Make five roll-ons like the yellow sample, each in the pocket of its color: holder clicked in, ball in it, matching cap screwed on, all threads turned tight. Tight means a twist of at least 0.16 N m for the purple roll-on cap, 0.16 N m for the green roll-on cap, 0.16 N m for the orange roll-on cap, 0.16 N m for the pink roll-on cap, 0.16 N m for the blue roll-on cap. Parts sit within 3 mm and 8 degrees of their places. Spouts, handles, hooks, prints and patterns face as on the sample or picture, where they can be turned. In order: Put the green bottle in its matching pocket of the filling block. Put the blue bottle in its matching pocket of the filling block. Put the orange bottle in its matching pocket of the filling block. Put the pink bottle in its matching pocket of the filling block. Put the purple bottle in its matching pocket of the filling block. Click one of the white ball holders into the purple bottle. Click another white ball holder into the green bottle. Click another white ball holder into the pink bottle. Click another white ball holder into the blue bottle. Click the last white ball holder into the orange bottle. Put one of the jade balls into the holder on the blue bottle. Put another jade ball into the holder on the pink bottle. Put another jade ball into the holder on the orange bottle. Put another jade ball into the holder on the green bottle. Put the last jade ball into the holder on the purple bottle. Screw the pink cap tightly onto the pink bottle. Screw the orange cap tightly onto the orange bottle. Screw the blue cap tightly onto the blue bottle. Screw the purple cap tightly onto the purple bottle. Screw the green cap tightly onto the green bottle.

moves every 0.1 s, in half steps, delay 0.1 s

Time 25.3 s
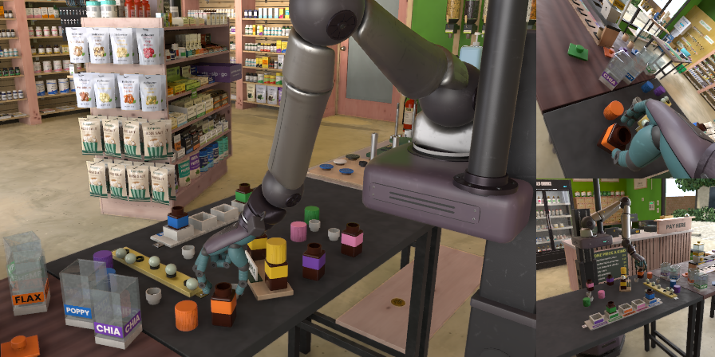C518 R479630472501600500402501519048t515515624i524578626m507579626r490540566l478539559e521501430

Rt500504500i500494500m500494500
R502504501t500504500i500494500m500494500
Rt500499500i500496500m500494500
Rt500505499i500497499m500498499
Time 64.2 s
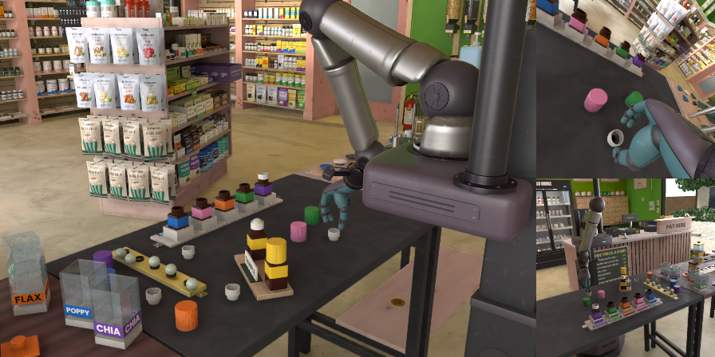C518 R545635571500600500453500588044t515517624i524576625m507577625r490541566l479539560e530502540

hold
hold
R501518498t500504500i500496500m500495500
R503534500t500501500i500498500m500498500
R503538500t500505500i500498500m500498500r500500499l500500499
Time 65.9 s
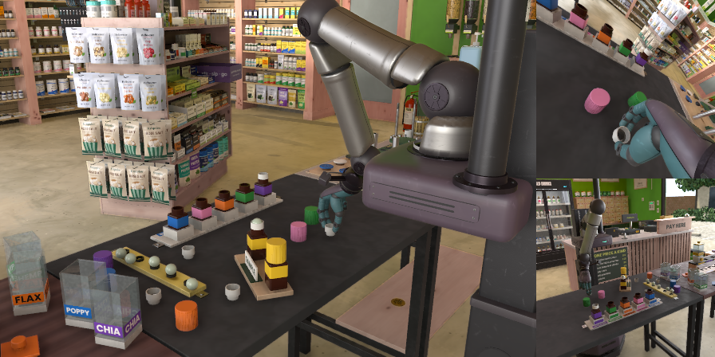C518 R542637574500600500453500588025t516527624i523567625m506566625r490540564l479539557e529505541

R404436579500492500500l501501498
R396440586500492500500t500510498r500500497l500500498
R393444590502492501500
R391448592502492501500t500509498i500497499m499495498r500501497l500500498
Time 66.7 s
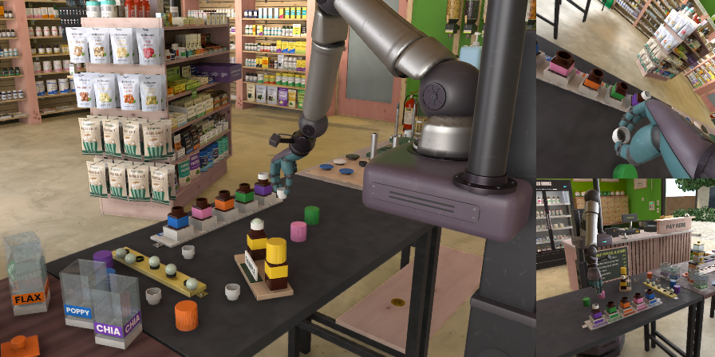C518 R511621599500600499445500584024t515527624i524566625m506566625r490541557l479540552e538490540

R389468595502492501500t500505499i500498499r500501500
R392474595502492501500t500504499i500499499m500497499r500500501l500500501
R409492583502494501500t499503499m500498499r500499502l500500502
R431506565502494501500r500499503
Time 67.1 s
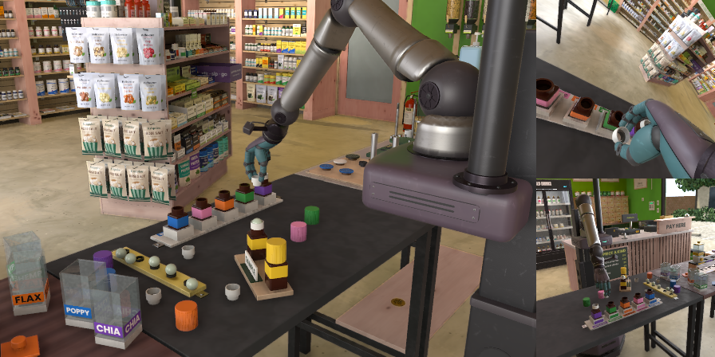C518 R492616614500600499441501581025t515526624i524566625m506566625r490542557l478541552e548497550

R457512540t500507499i499497500m500496499r500500502
Rt501511497i499496499m500495498r500501499l501500499
Rm500494498
Rt501511498i500495499m500493498r500501497l500501498
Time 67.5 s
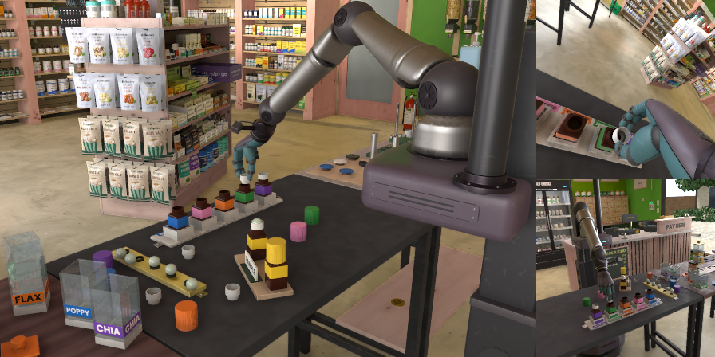C518 R483618622500600499439501579024t515527624i523566625m506566625r490542559l478541553e551507556

Rl500501498
Rt501511498i499494499r500501498
Rt500509498i499496499m500495498
R501502498t500507498i499497499
R498508499t500505499i500498500m500497499r500500501l500499501
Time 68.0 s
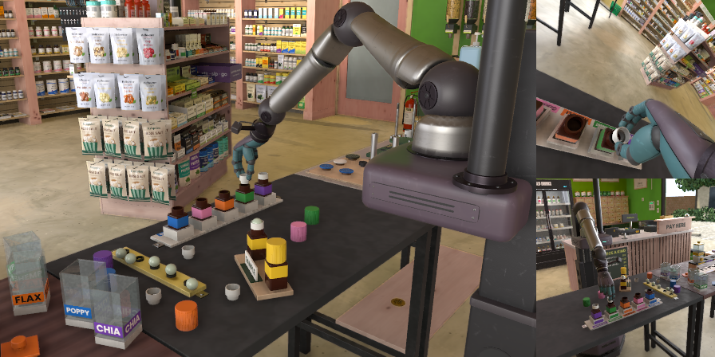C518 R483618622500600500439500579024t515527624i524566625m506565626r490543556l478542551e551508556

R498514499t500504499i500499500r500499502l500499502
R500516500t500504499m500498499r500499503l501499503
R501512498t500503499r500499503l501499503
Ri500499499m500498499r500499503
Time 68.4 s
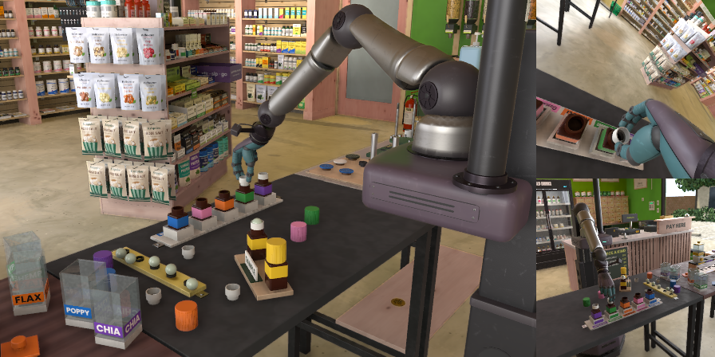C518 R482620622500600500439500579025t515526624i524566626m507565626r490542558l478541553e550509557

Rt500505499l500499502
Rt501509498i500497499m500496499
Rt501512497i499495499m500494498r500501498l500501498
Rt501513497l501501498
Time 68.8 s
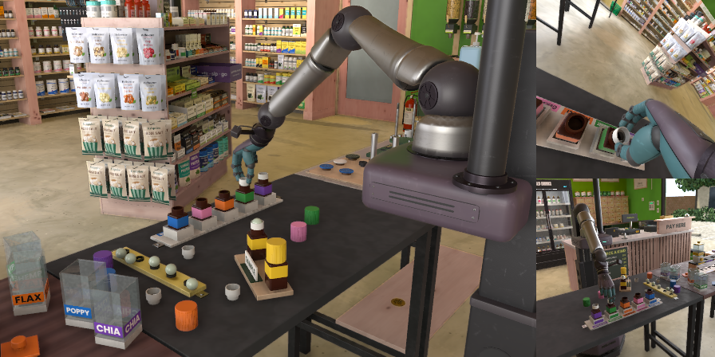C518 R482621622500600500439500579025t515526624i524566625m507566625r490541561l478540556e550510557

R501502498t502516496i499493498m499491497r500500497l501501498
R501516498t503528491i498487496m499485494r500500498
R501532498t504538484i497481493m499480491l500501498
R501542498t504537484r499501498
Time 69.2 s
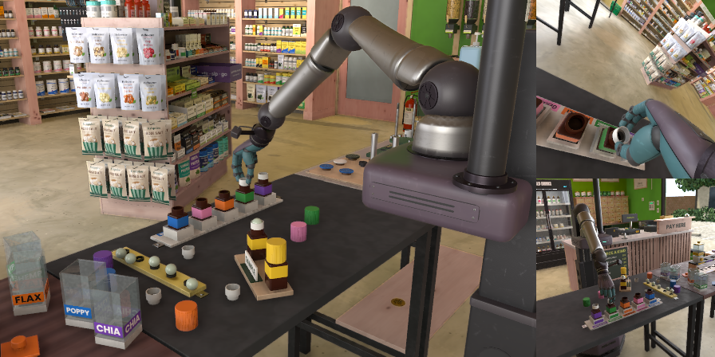C518 R482621622500600500439500579024t515527624i524566625m506565625r490542558l479541553e549510557

R503550497t504536485i498483494m499482492
R504550495t504536485i498484495m499483493
R504546495t504535486i498485495m499484494r500501499l500500499
Rt503530489i498490497m499489497
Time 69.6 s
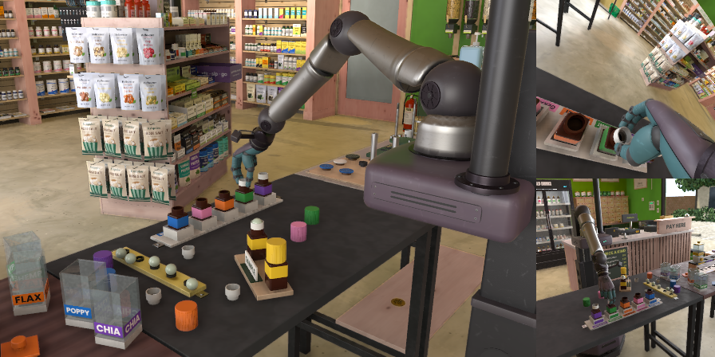C518 R482623623499600501439498579023t515525625i524562624m507563623r490543557l478542552e548513557

Rt503530490
hold
Rt503534488i499490497m500489498
R508534491t502527492i499492498m500492499
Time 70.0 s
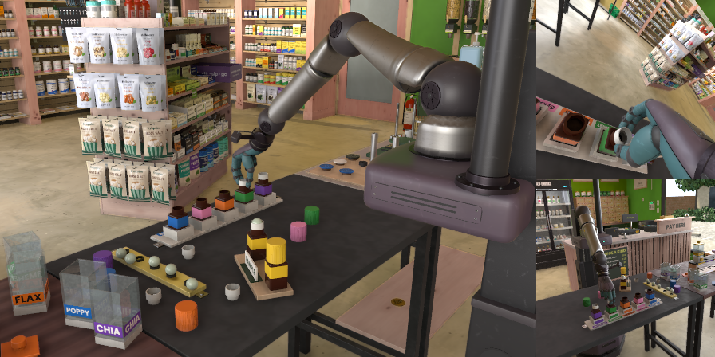C518 R482624623499600502439498579023t515524624i523562624m506561621r490543556l478542551e548514557

R508512491t501509498i500497499m500497500
R508490491t500499500i500501500m500501501
R506482492t500497500i500503500m500503501
R505476494t500495500i499505500m500505501
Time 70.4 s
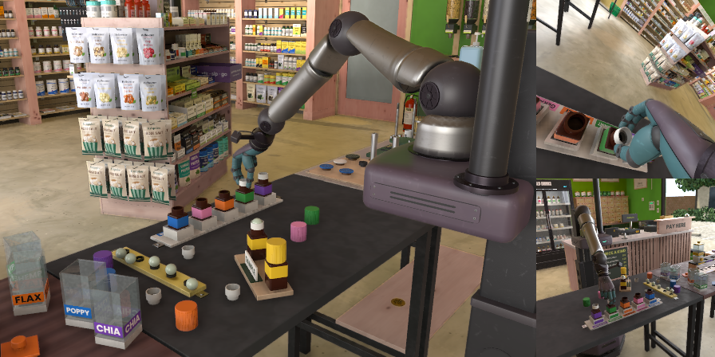C518 R482624623500600501439499579025t515523624i524563624m506562621r490543556l478542551e548513557

R503452487500498500500t500492500i500512501m500513503r500498503l500499504e517464495
R502428476502496501500t500495500i500511501m500513503r500499503l500499503e520442488
R500428440500494500500t500498500m500509502r500498506l501498506
R499442403500494500500t500501500m500502501r500499503l500500503
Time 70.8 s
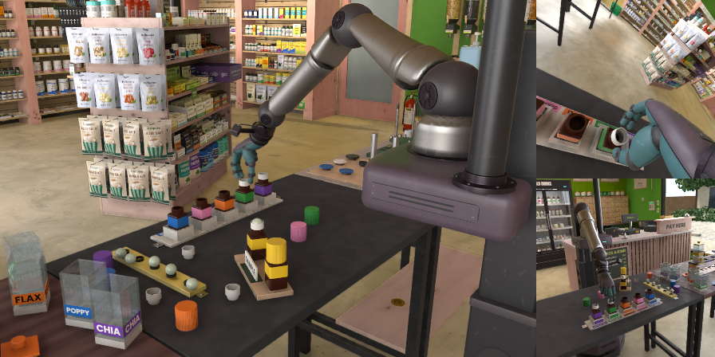C518 R482618621500600500438500579043t515516625i524573625m506574624r490542558l478541553e550507556

R497464374500494500500r500500502l500500503
R500478361500494500500t500501500r500500502l500500502
R501484356498494499500
R504486356498494499500r500500502
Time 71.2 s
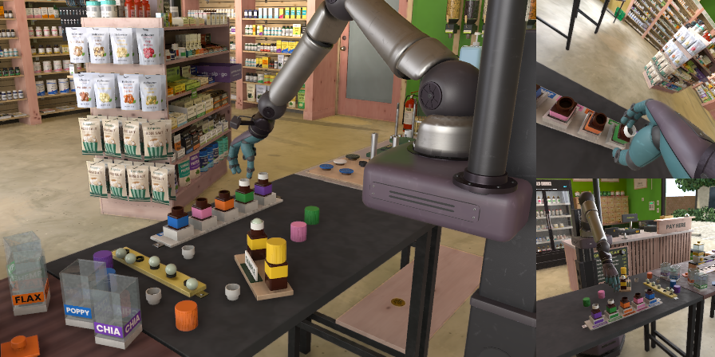C518 R482611604500600500435500576044t515517625i524576625m506576625r490541562l478540557e542492544

R504486356500494500500r500500502l501500501
R503488358500494500500r500500502
R503490358500492500500
R503492358r500499501l500499501
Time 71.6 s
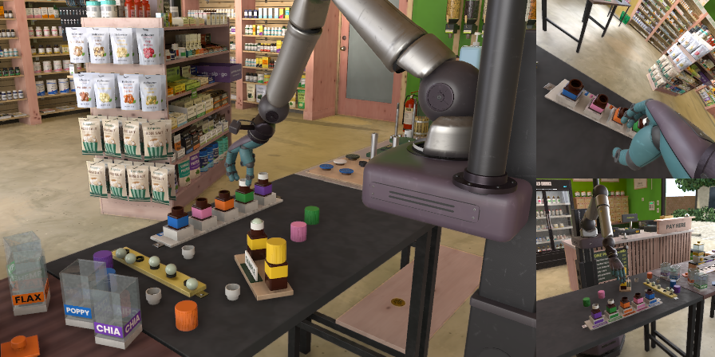C518 R482609581500600500433500574044t515517624i524576625m506576625r490541565l479540559e528482522

R503494358500494500500r500499501
R503494358500492500500
R503498358500492500500
R501504359498492499500
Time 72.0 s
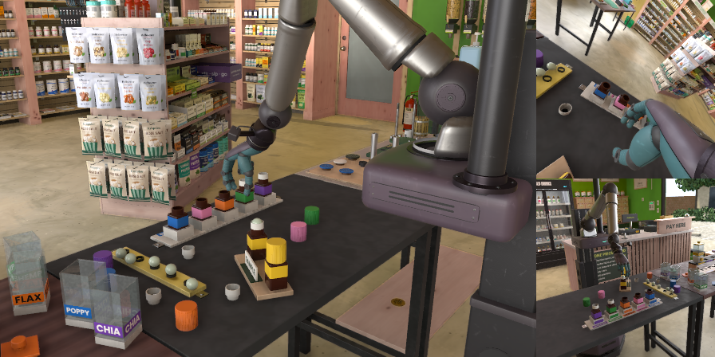C518 R482608558500600500430500571044t515517624i524576625m506576625r490540566l478539560e521479502

R502522362498494499500e467516373
R502540368500494500500e462536373
R503558373500494500500e458554375
R503566376500492500500
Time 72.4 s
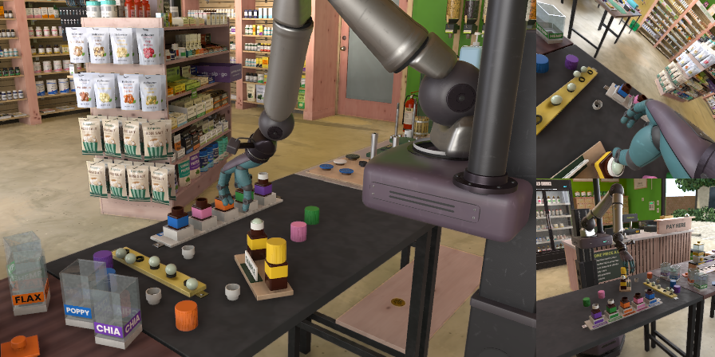C518 R482610535500600500427500569044t515517624i524576625m506576625r490540566l478539560e516480481

R503570379500492500500
R503572379500492500500
R503572379500494500500
R502572380500494500500
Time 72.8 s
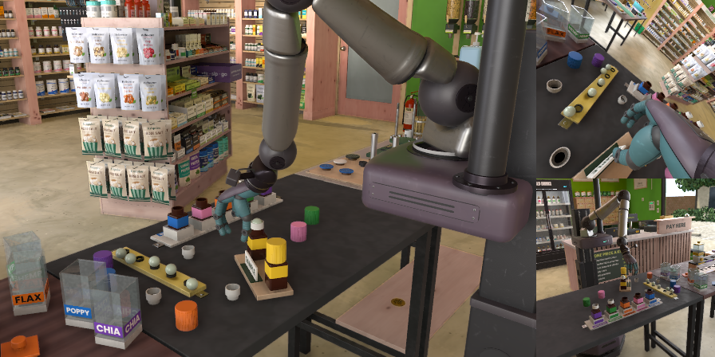C518 R482621515500600500424500565044t515517624i524576625m506576625r490540566l478539560e511491462

R504564394500494500500
R503554417500494500500
R502536447
hold
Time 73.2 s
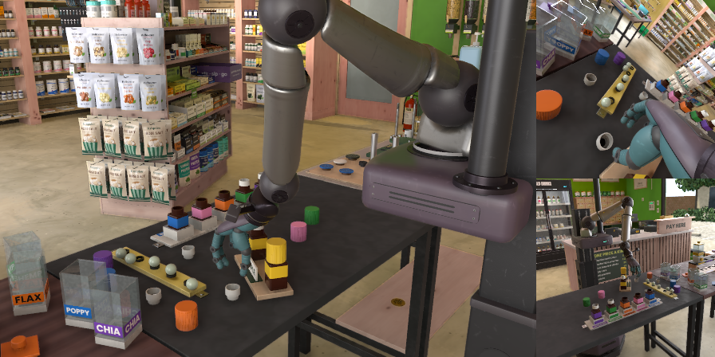C518 R482632498500600500422500563044t515517624i524576625m506576625r490540566l478539560e511502445

R503506490500498500500
hold
hold
hold
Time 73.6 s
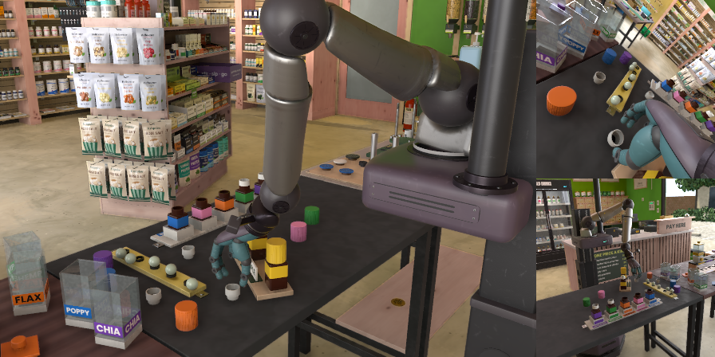C518 R482635495500600500421500562044t515517624i524576625m506576625r490540566l478539560e511504442

hold
hold
R503498503
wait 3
R503518503t500506500i500495500m500494500e495522491
R503534503t500502500i500500501m500499500
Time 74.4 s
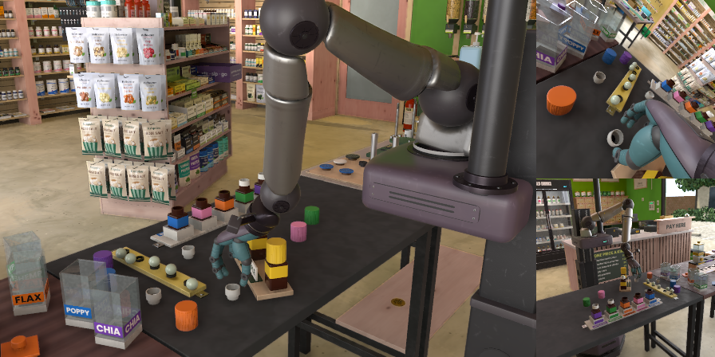C518 R482635495500600500421500562044t515517624i524576625m506576625r490540566l478539560e511504442

R503538503t500507499i500498500m500498499r500500499l501501499
R502530501t500505500i500495500m500495500r500501500l501500500
Rm500496500r500500501
R503508500t500503500m500496500r500500501
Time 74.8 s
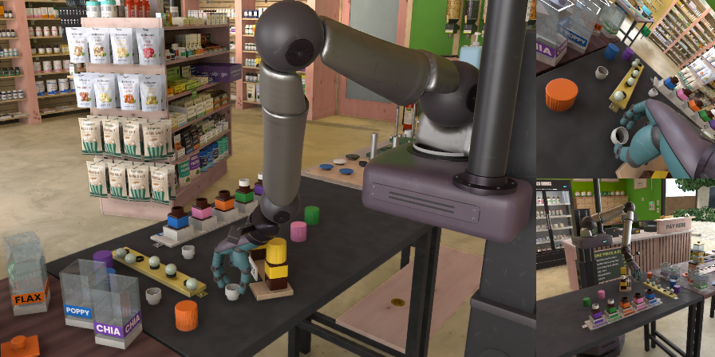C518 R482640495500600500421500562032t515524624i524571625m506570625r490540566l479539559e510510441

Rt500501500m500499500
Rt500504499i500498500m500498500r500500499l500500499
Rt501508498i500496499m500496499r500500497l500500498
Rm500497499l501500497
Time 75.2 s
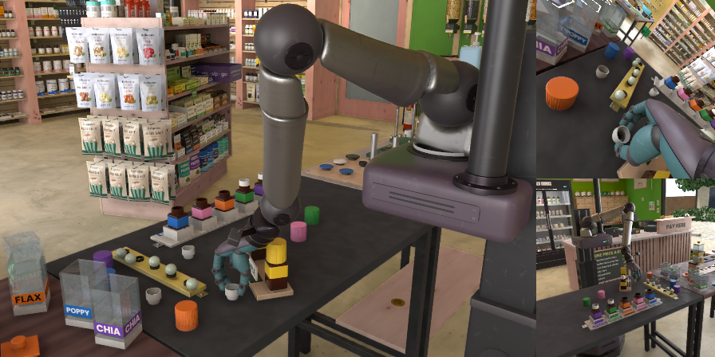C518 R483641495500600500421500562028t515526624i524569625m506568625r490540566l479539560e509511441

R502494504t500505499r500500497
R496478520t500505499r500500497l501500497
R490458541t500506499i499496499m500497499r500500497
R482446573r500500497l500500497
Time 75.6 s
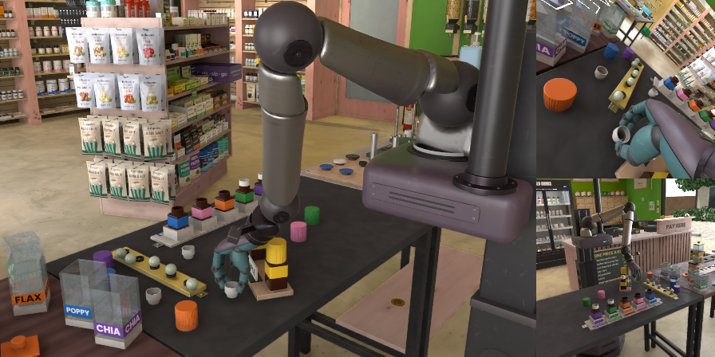C518 R482639496500600500421500562025t515527624i524568625m506567625r490540562l480539556e509510442

R474442598499502502500t501507499r500500497
R469446617l500500498
R466450624m500496499r500501498l500501498
R465454629t501508498i500495499
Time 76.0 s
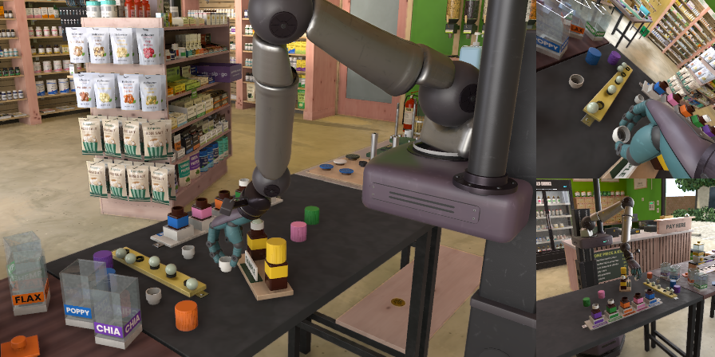C518 R477631512500600500422500562025t515528624i523568625m506567625r491540559l479539553e507501457

R466456630500502500500r499501498
R465458631r499501498l500501499e511468623
R465460631t501509498e517474622
R466464633i499495499m500496499r500501499l500501499e522478624
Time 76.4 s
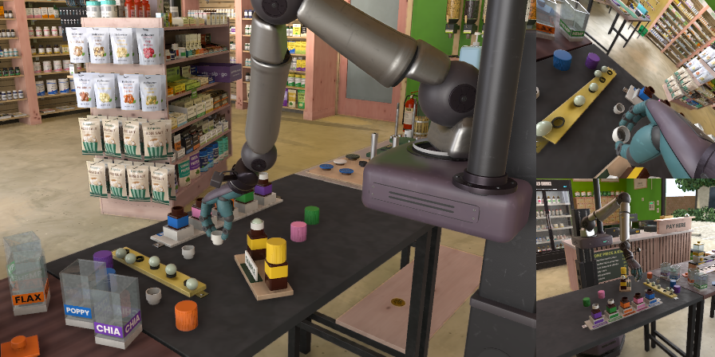C518 R471624532500600499422501563024t515528624i524567625m506567625r490541557l479540552e507494478

R466466633502502501500r500502499l500501499e530482631
R465468634e539488635
R464470633e547496639
R464472633t501510498m500495499
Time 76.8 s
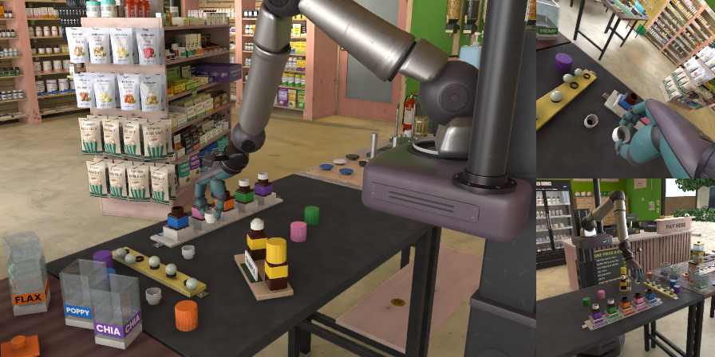C518 R466620550500600500423500563024t515528624i524567625m506567625r490543556l478541551e511491499

R465476634i499494499
R465480637500502500500
R465484634
R471496618
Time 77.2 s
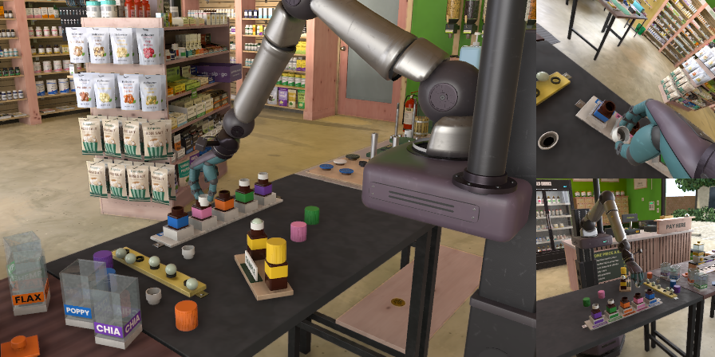C518 R458616574501600500423501563024t515528624i524567625m507566625r490543556l478542551e520493523

R480508594500502503500
R489512558t501508498i499496499m499496499
hold
R498502509t501507498m500497498
